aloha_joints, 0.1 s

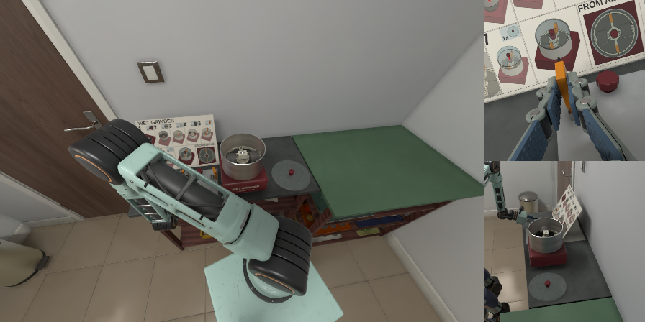R joints -43 59 0 119 62 -71 -2, 552 166 72, 90 -31 -31, -32 -95 1, 11. Torso joints 378. Base. Camera -8 103 713, 61 -28 -75, -41 -91 0
[-0.745, 1.033, 0.006, 2.082, 1.089, -1.246, -0.039, 0.08, 0.378, 0.000, 0.000, 0.000]

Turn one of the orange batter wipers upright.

[-0.746, 1.052, 0.005, 2.072, 1.085, -1.249, -0.030, 0.00, 0.378, 0.000, 0.000, 0.000]
